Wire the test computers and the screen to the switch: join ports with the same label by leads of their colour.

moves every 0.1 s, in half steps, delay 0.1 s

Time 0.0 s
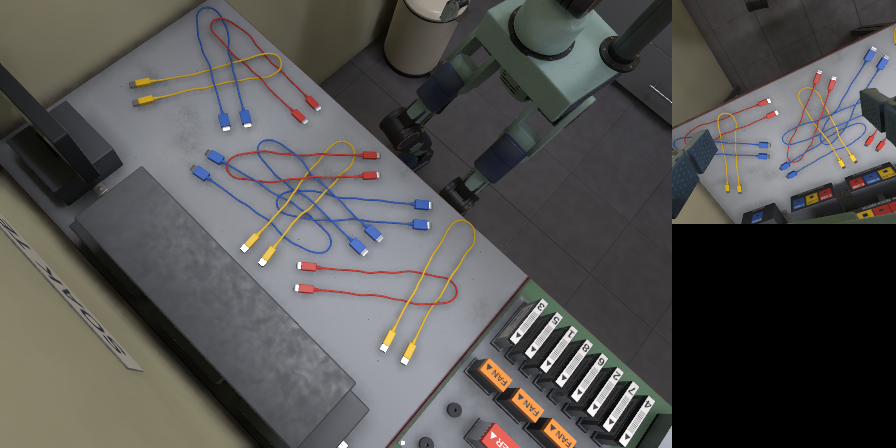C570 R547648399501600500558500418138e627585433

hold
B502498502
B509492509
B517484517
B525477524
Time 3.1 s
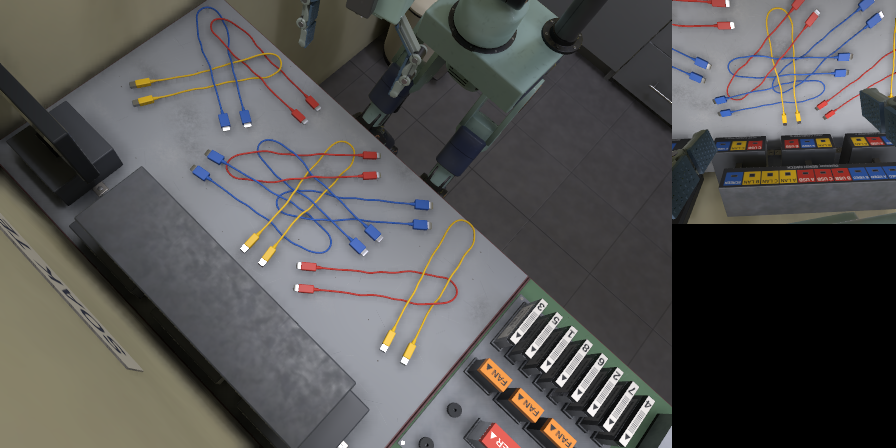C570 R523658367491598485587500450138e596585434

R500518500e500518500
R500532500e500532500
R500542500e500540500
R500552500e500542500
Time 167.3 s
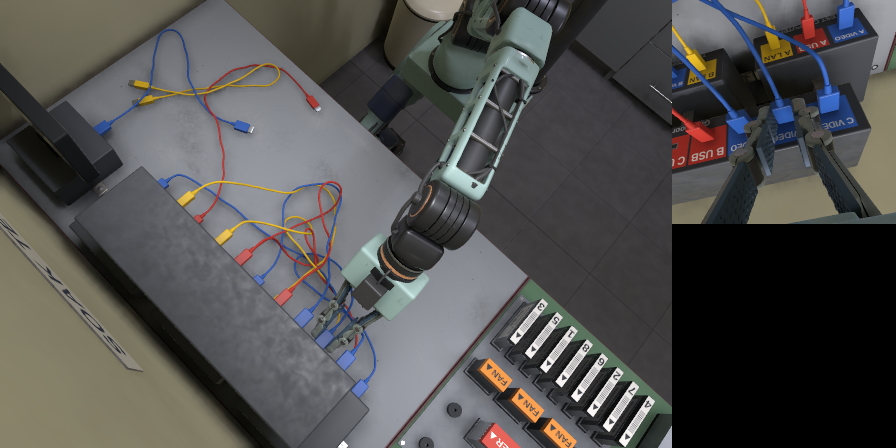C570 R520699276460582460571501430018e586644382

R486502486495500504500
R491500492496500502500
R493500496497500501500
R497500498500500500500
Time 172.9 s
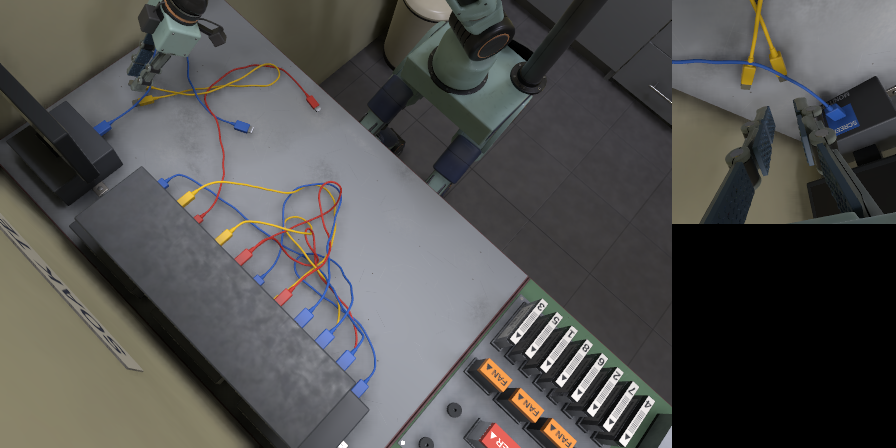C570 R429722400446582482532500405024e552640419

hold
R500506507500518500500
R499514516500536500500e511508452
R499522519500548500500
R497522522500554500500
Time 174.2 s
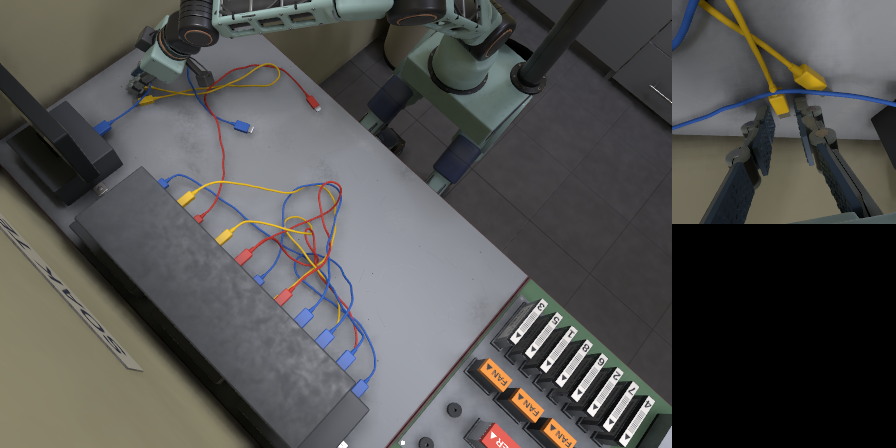C570 R425737407444582511480500402024e548652399

R519502496
R515504496500500500476
R508504498
hold
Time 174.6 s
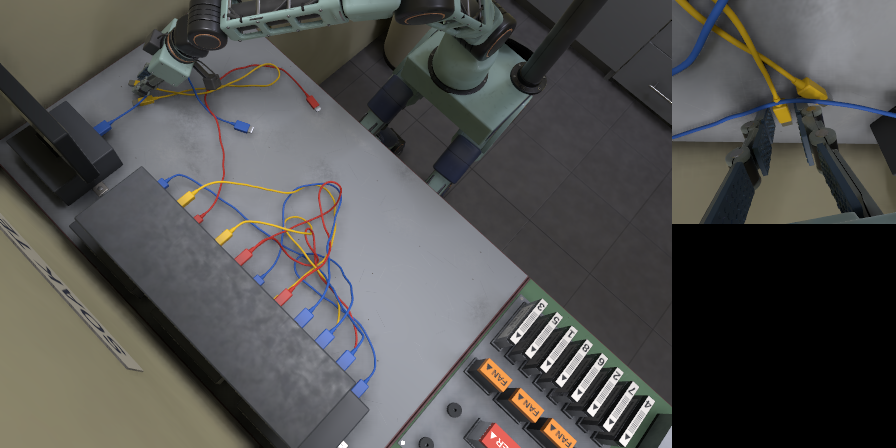C570 R428737407444582511481500402024e550651399

hold
hold
hold
hold
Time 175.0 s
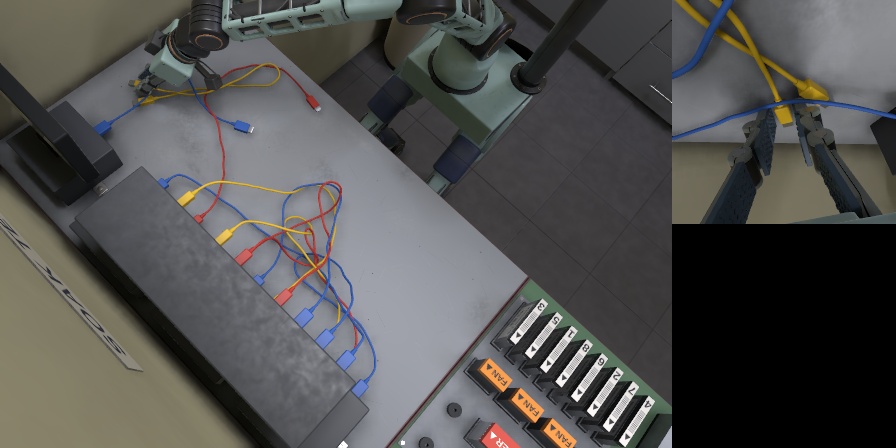C570 R428737407444582511481500402017e551650399

hold
hold
hold
R487500501
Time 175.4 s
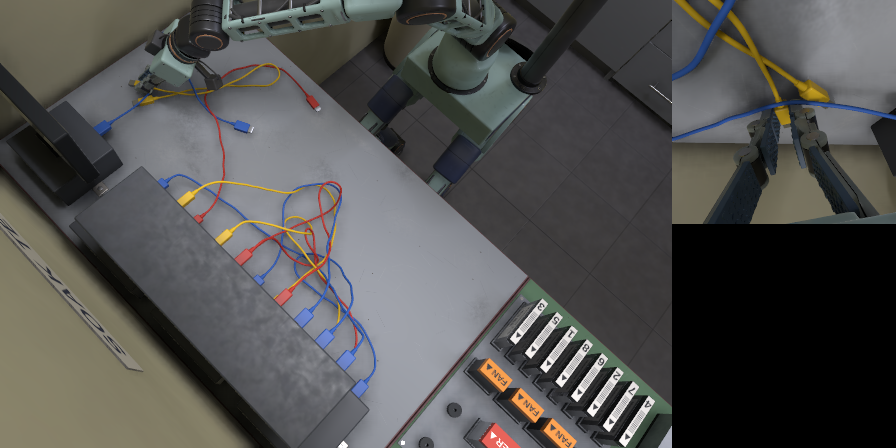C570 R428737407444582511480500402012e551650398

R473498504
R460494509
R457486510499500497500
R468468508498500492500
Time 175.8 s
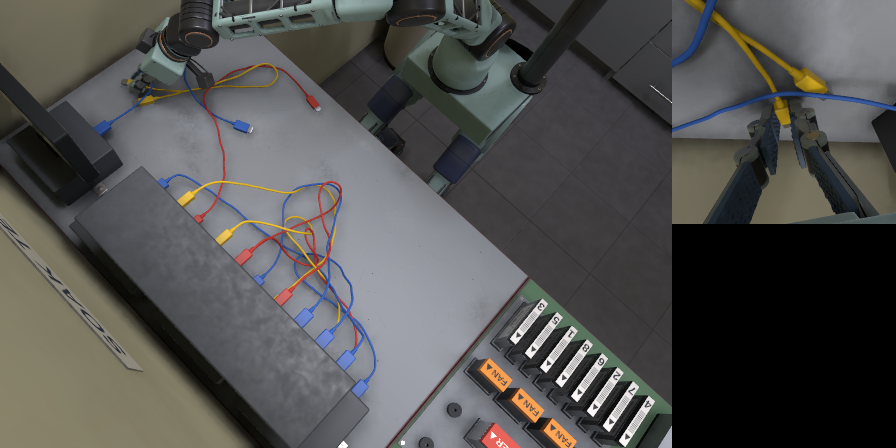C570 R422736408445583511480500402012e544655400

R482448502497500486500
R491436499496500481500
R494436498496500478500
R496446499496500481500
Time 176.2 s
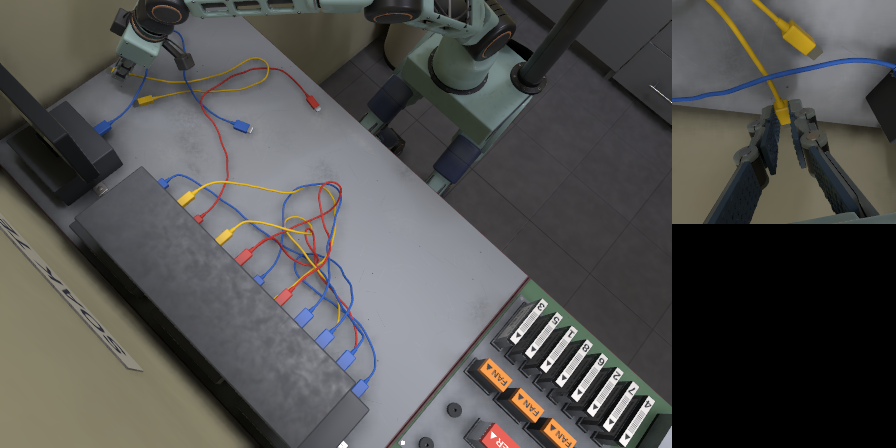C570 R418727408453588510480500402012e539658405

R497458501496500485500
R498476499
R500492500
hold
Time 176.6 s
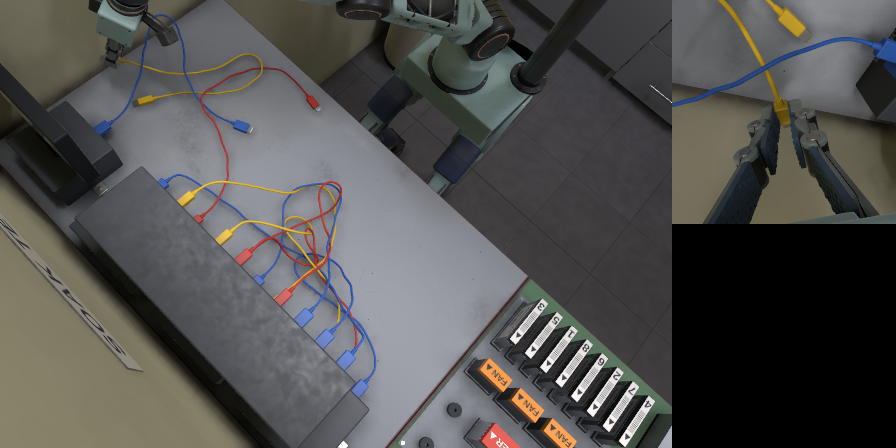C570 R418718408463593507480500402012e530666411

hold
hold
hold
R499500502
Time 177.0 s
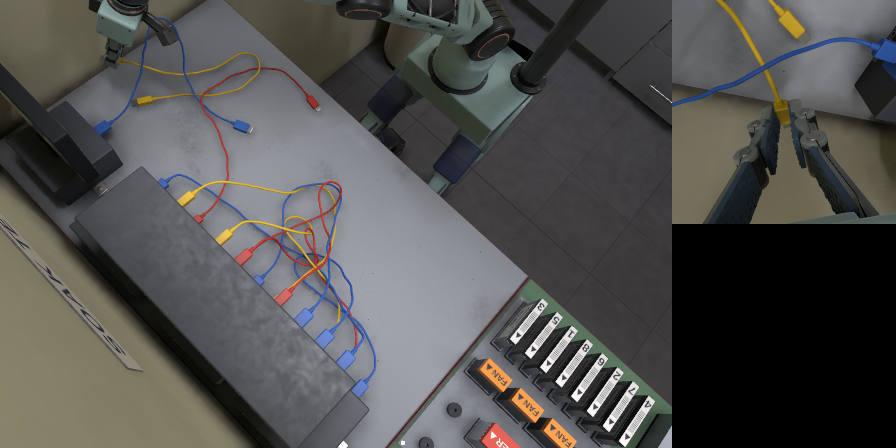C570 R418718408463593507480500402012e530665411

hold
hold
hold
hold
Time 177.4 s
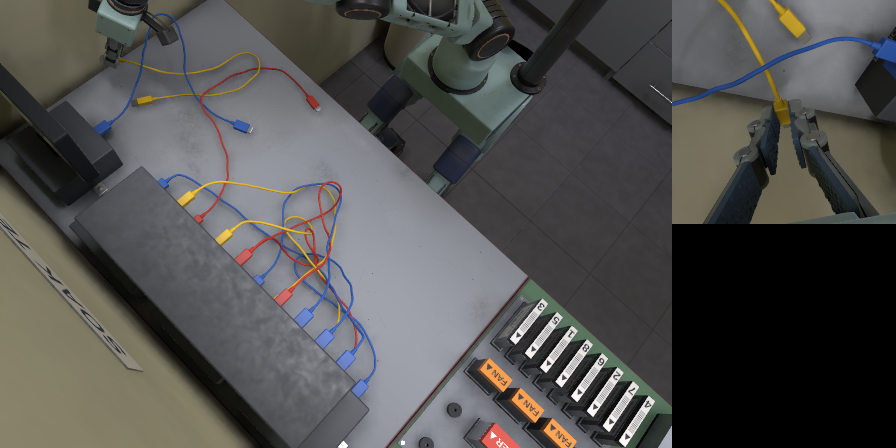C570 R418718408463593507480500402012e530665412

hold
R507496493500496500500
R518490483500490500500
R534482470502484501500
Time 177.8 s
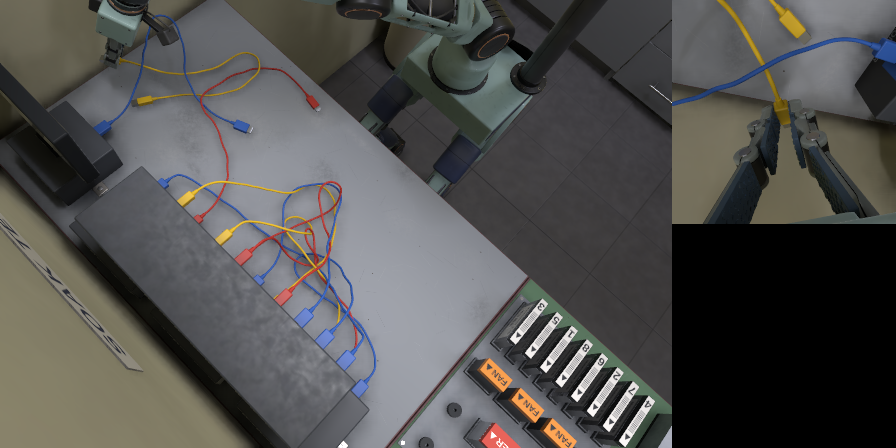C570 R418718408463593507481500402012e531664411

R545478458501480503500
R554476447499474504500
R557480444501470506500
R561488437500466507500
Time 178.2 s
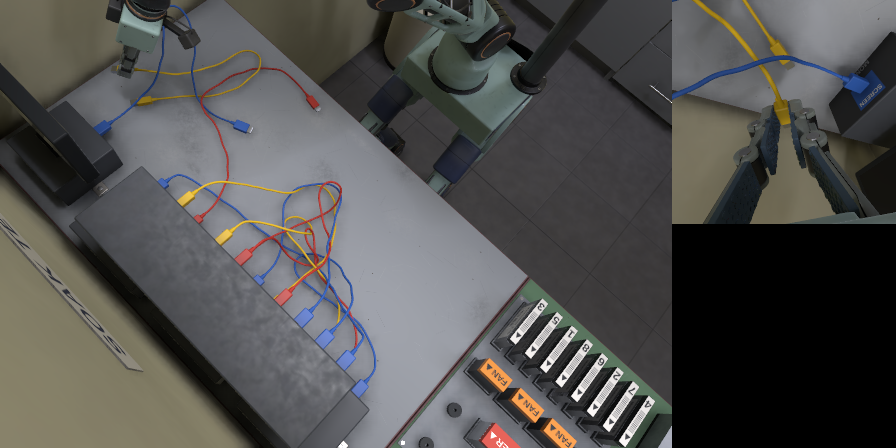C570 R429713398459591500499500400012e547649407

R562498428499462509500e573446498
R563504427497458512500e569450508
R562508426497456512500
R559512426496458509500
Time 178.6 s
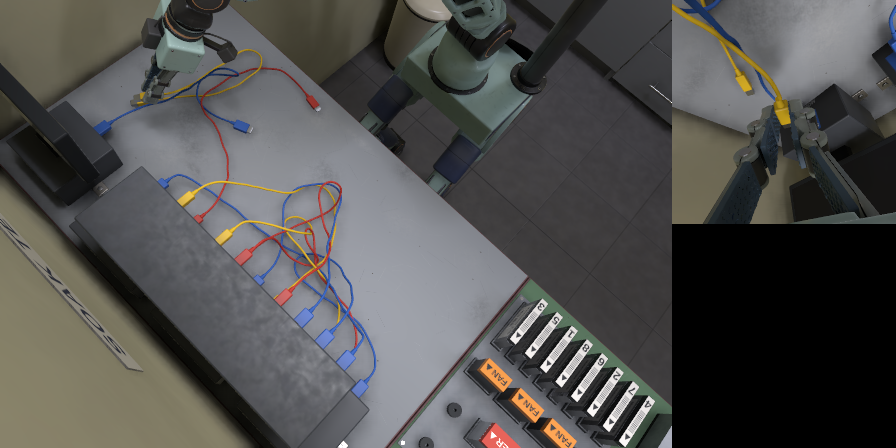C570 R440712384454588488525500403012e559640408

R553518427496462509500
R544526431496468507500
R537530433495470504500
R533534433496472502500
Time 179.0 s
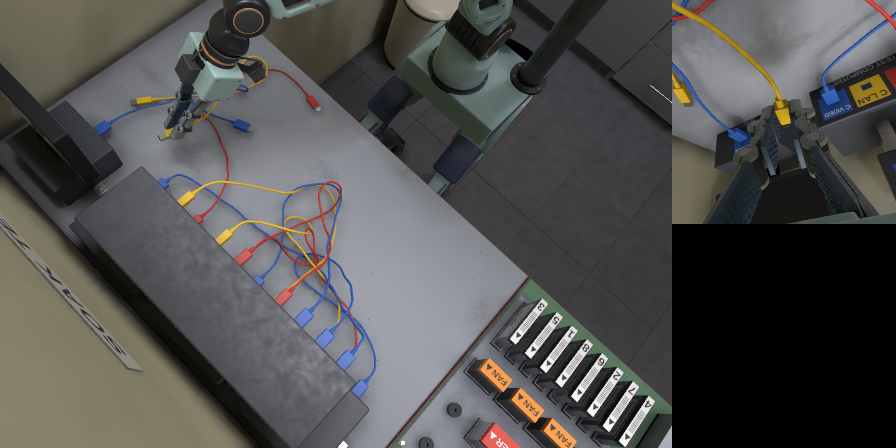C570 R452716369453584473551500414012e566635412

R530534436498476503500
R524536439498478503500
R515536445497482501500
R501530455497488501500
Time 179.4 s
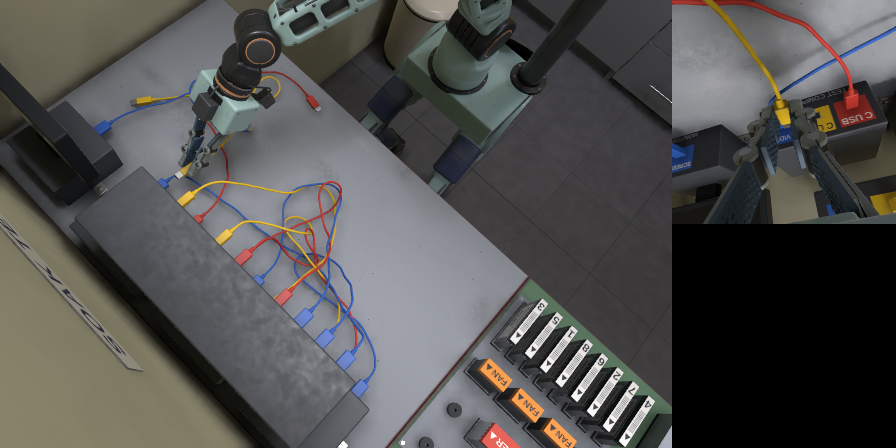C570 R459725353458582462568500427012e564636411

R494526462
R491516474500498500500
R493508486500498500500
R494502494
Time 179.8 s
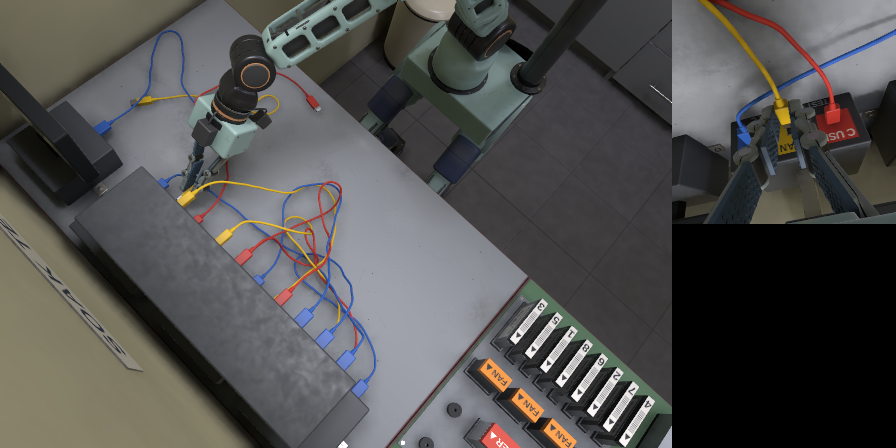C570 R458730346460582460571500429012e561639408

R498502499
hold
hold
R495500497
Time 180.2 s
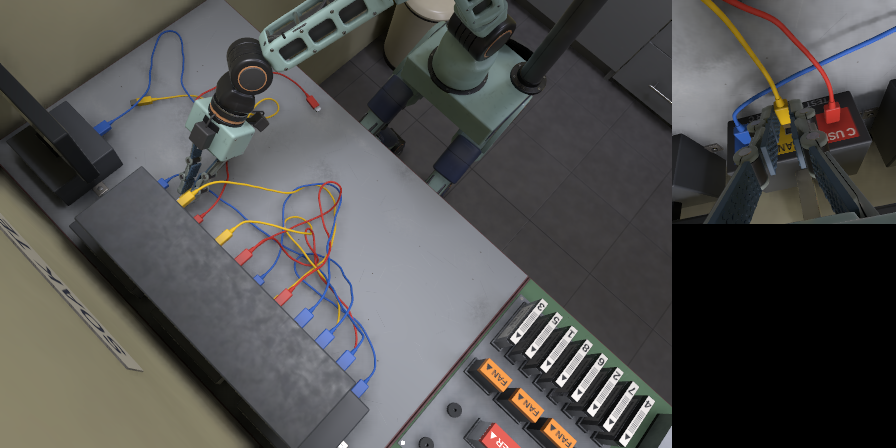C570 R457730346460582459571500430012e560639408

R491498492
R489498491
R491500492
R489500491
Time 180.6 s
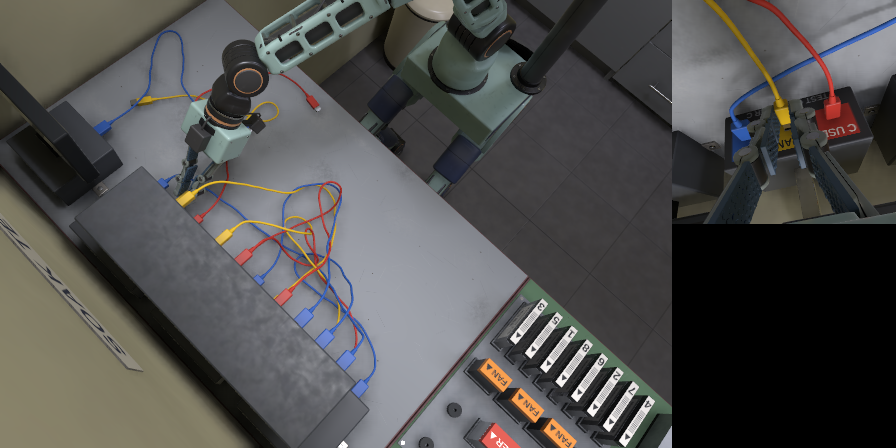C570 R456730344460582459571500430012e559641407

R489500488
R486500486
R482500481498500503500
R478500478495502504500
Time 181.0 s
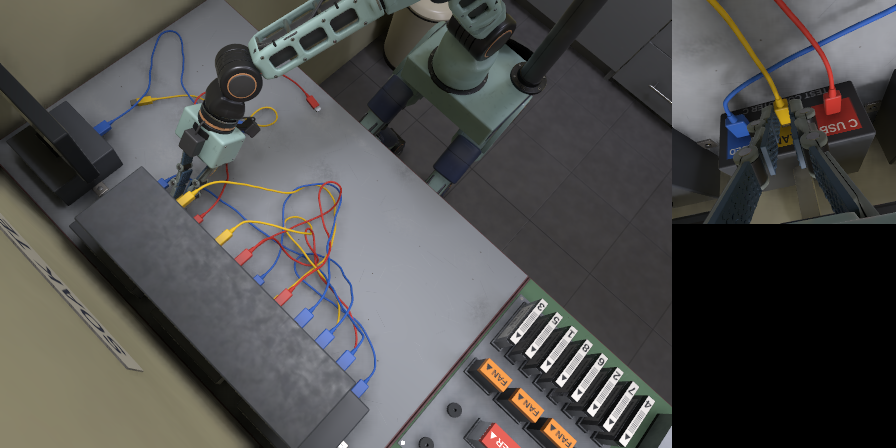C570 R453730342461583459571500430012e557643405

R478500478494502506500
R481500482
R482500483
R487500487497502505500
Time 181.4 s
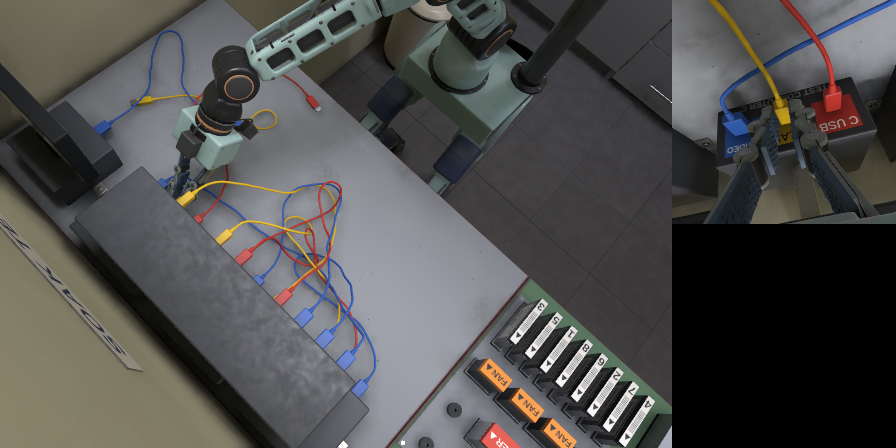C570 R453730341461582459571499430012e555644404

R493500493498502503500
R497500498
R500500500499500502500
R500498500
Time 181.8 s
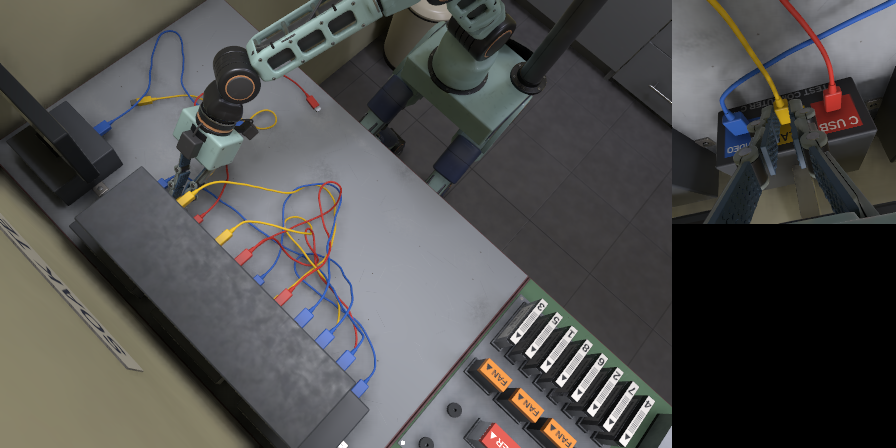C570 R453730341460582459571499430012e556643404

hold
hold
R500498500500500500511
hold
hold
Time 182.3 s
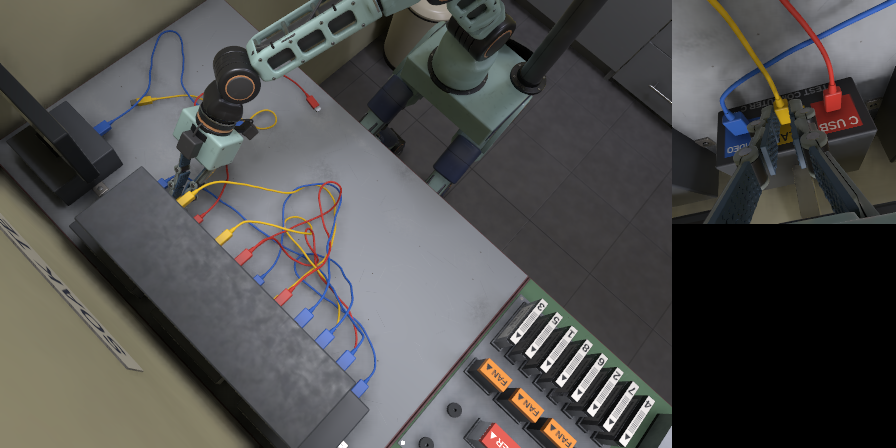C570 R453730341460582459571499430014e556643405

hold
R502498504
R506490506
R513476513500494500500
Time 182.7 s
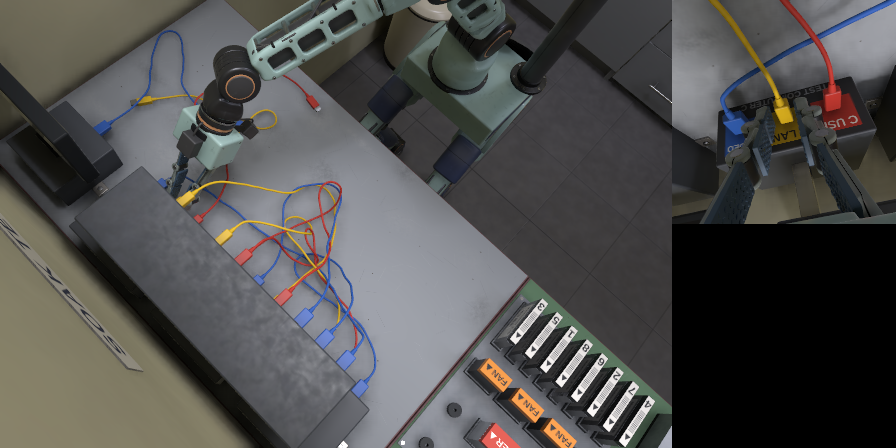C570 R453729341460582459571499430024e556643405

R522458522500486500500
R525450531500476500506
R529454536501462498500
R525468538504452498500
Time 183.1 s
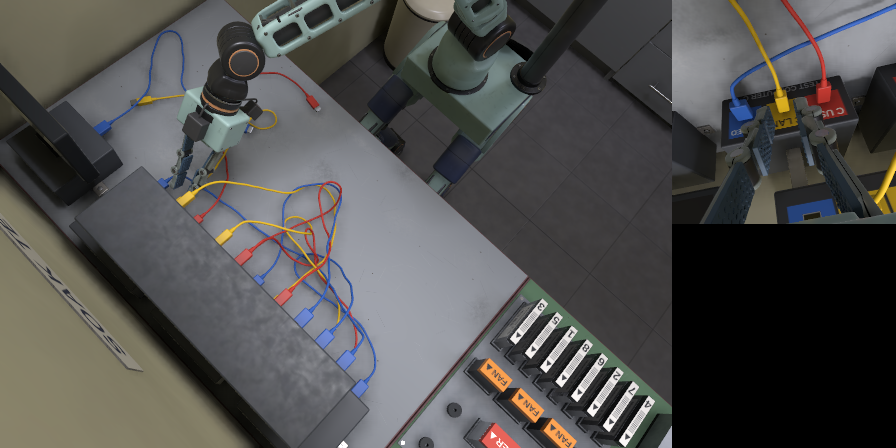C570 R457721346464582455578500437024e559638411

R521480540504446498500
R519492539504442498500
R518496541504442498500
R518494541504444498500e458524513
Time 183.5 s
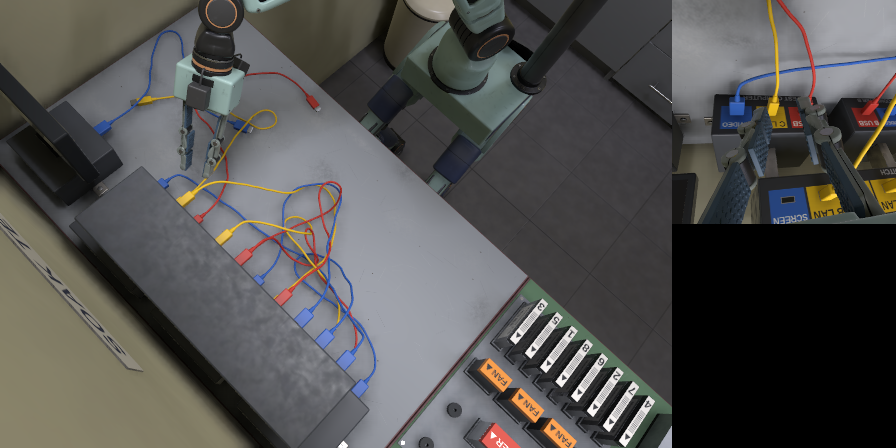C570 R462716354485583447596500472030e554639420

R517496543506444499500
R517496543504442501500
R517496543504444501500
R517494543504444501500
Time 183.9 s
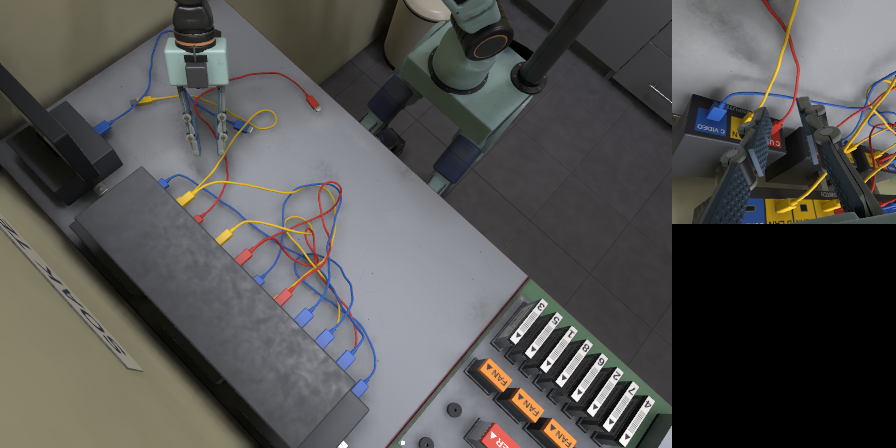C570 R466715364508585448599500515030e545645423

R518494541504444501500
R519496544504442501500
R520496542503444502500
R517496543503444502500
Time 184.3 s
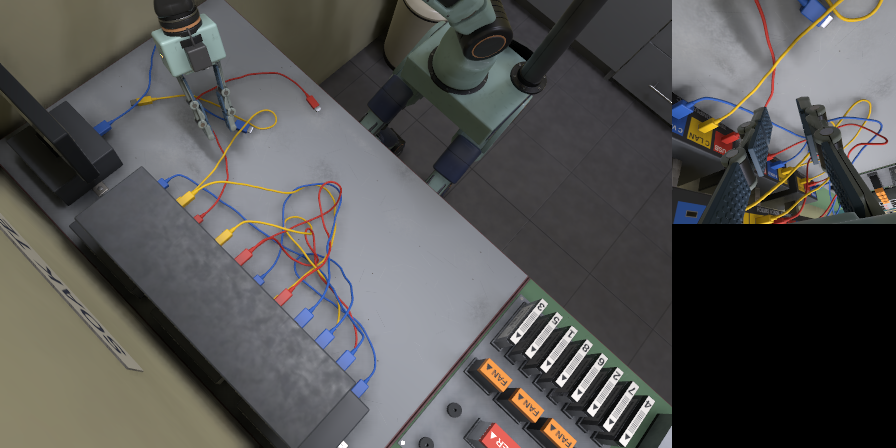C570 R470713373527587458584500554030e536653424

R517494543503444502500
R517496543503444502500
R517494540503446502500
R515496532502456501500
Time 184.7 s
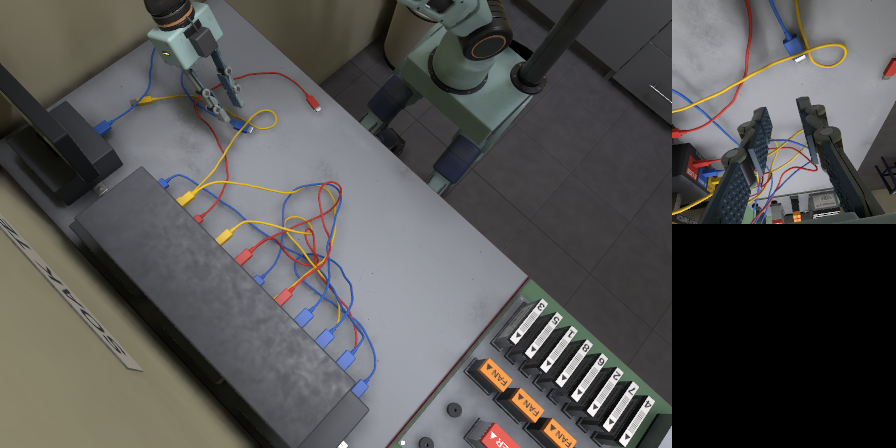C570 R474712382539588474554500584030e531660423

R510498521502470501500
R506498513502482501500
hold
R501500503
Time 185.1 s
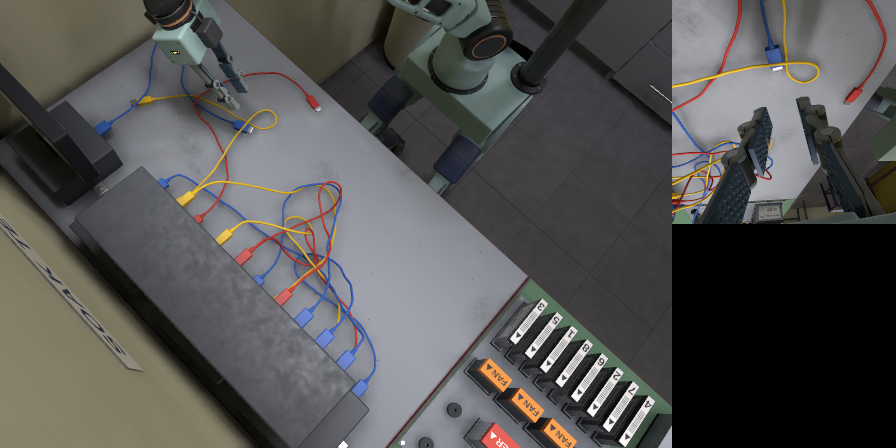C570 R476711388543589486531500595030e529662421

hold
R500500500
R496510499500502500483
R488526504
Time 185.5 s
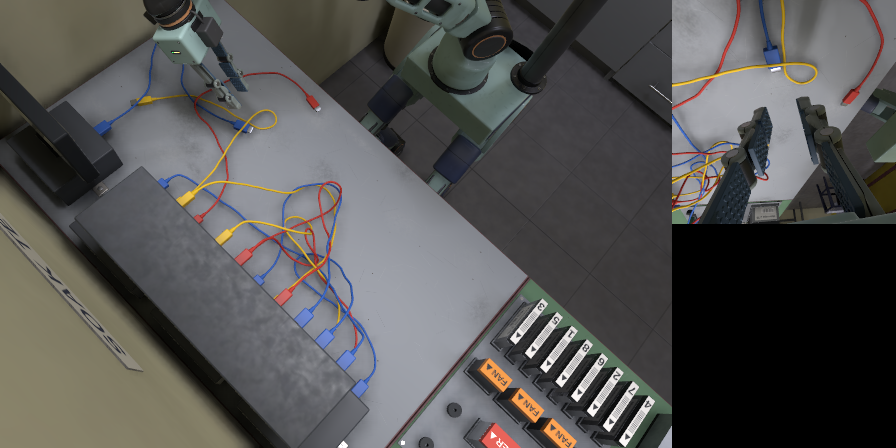C570 R476711388543589486531500595030e529662421

R479542506500504500500
R473554508499506502500
R473560508500508500500
R476558508500506500500
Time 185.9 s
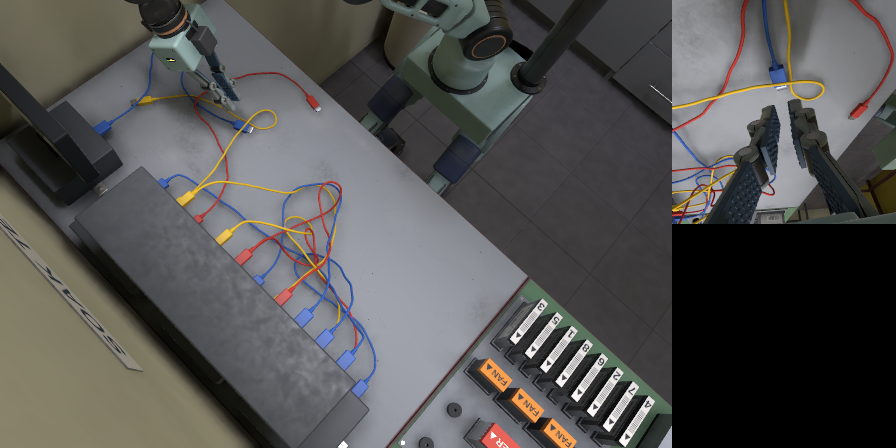C570 R472720389543589485534500594013e527665422

R482558502
R493554500499502502500
R498544499
R500530500
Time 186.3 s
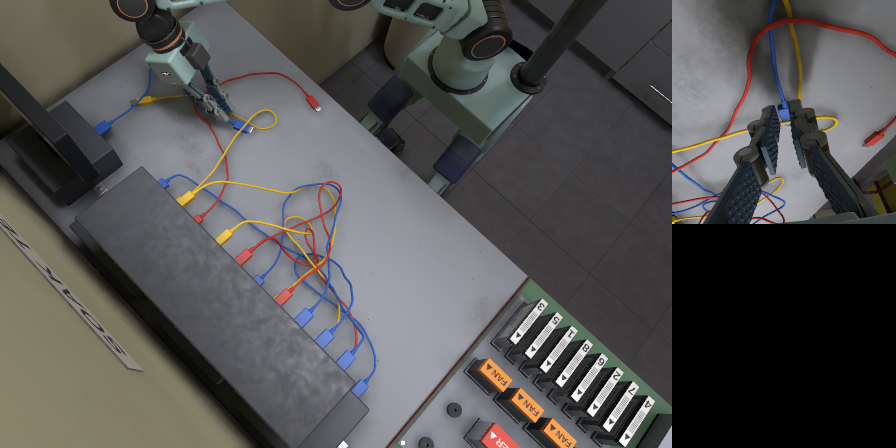C570 R469732390543589483537500593013e524670423

R497516501502500501518
R499506502
R500500500500500500500
hold
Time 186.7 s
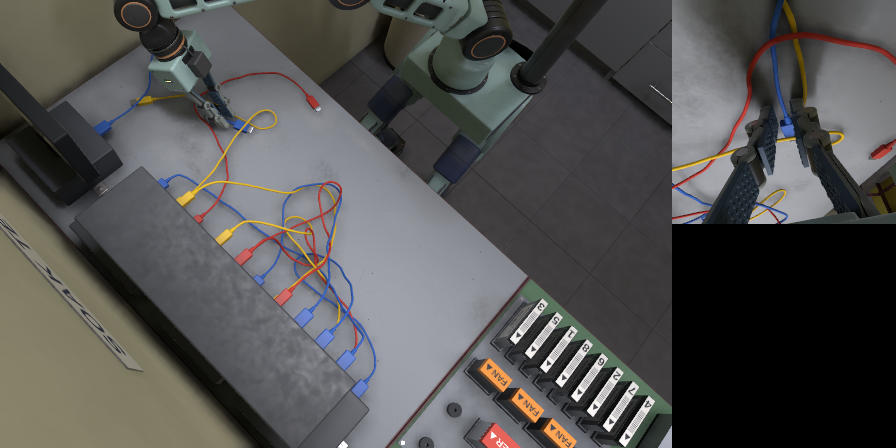C570 R468737390542589483537500593021e524670423

hold
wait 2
R502500501
hold
hold
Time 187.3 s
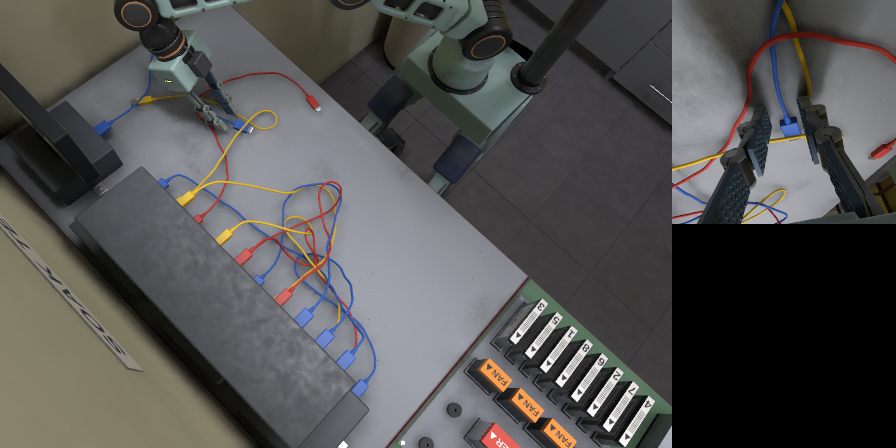C570 R469737390542589483537500593031e524670423

R504500498
R513500494
R523500491
R528500490
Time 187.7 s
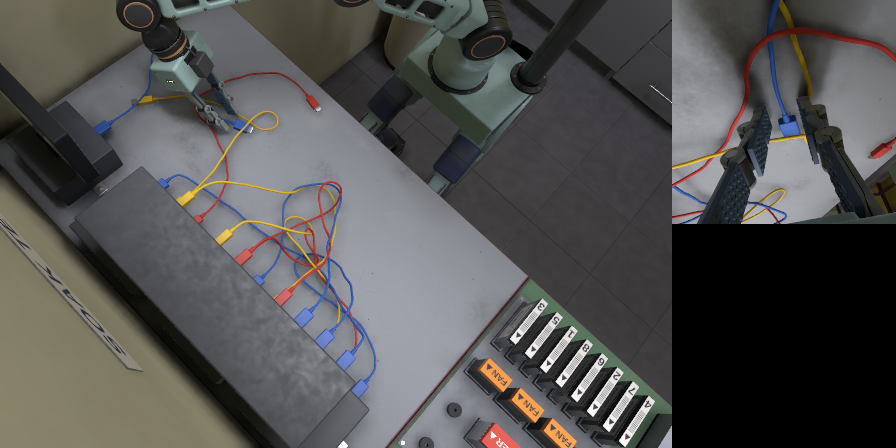C570 R470737390542589483537500593031e525668423

R527502489
R520504492
R513504494
hold
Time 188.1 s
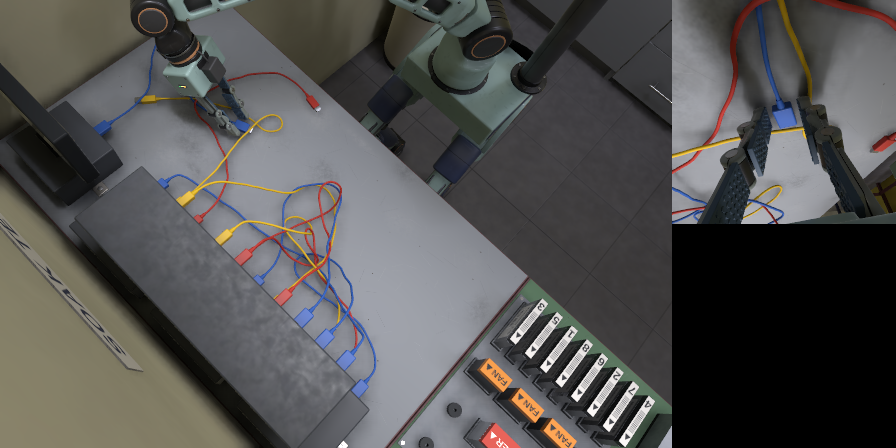C570 R475737388542589483537500593031e530661423

hold
hold
R503504499498500499469
hold
hold
